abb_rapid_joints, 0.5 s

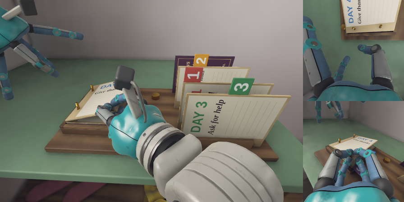R joints 3 -3 -50 107 -4 -29 126, 369 133 66, 65 75 -16, 56 -61 -56, 5, tips 0 -9 123, 9 0 123, 0 9 124, -9 0 123. L joints 58 90 -67 130 -107 46 -70, 425 300 112, 41 -30 -86, -64 -77 -3, 31, tips 0 23 123, 96 0 108, 0 -22 123, -96 0 108. Torso joints 402. Base. Head 12 34. Camera 164 18 233, 82 17 -55, 20 -98 0
T_ROB_R: MoveAbsJ [3.2,-3.3,-49.7,107.0,-3.8,-29.2,126.3], vmax, fine, tool0;
T_ROB_R: g_MoveTo 4.9;
T_ROB_R: Set_thumb [0.0,-9.3,123.0];
T_ROB_R: Set_index [9.3,0.0,123.4];
T_ROB_R: Set_middle [0.0,9.0,123.8];
T_ROB_R: Set_ring [-9.2,0.0,122.6];
T_ROB_L: MoveAbsJ [57.5,89.9,-67.1,129.7,-106.5,45.6,-69.7], vmax, fine, tool0;
T_ROB_L: g_MoveTo 31.4;
T_ROB_L: Set_thumb [0.0,22.7,123.3];
T_ROB_L: Set_index [96.3,0.0,108.3];
T_ROB_L: Set_middle [0.0,-22.1,122.8];
T_ROB_L: Set_ring [-96.3,0.0,108.3];
Set_torso [401.7];
Set_base [0.0,0.0,0.0];
Set_head [11.5,33.5];

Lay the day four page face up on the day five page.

T_ROB_R: MoveAbsJ [2.2,-0.3,-51.1,111.5,-2.9,-31.2,125.2], vmax, fine, tool0;
T_ROB_R: g_MoveTo 21.3;
T_ROB_R: Set_thumb [0.0,-17.1,122.9];
T_ROB_R: Set_index [17.4,0.0,122.3];
T_ROB_R: Set_middle [0.0,18.1,122.5];
T_ROB_R: Set_ring [-17.8,0.0,122.5];
T_ROB_L: g_MoveTo 31.8;
T_ROB_L: Set_thumb [0.0,22.6,123.2];
T_ROB_L: Set_index [97.4,0.0,108.2];
T_ROB_L: Set_middle [0.0,-22.4,122.9];
T_ROB_L: Set_ring [-97.4,0.0,108.2];
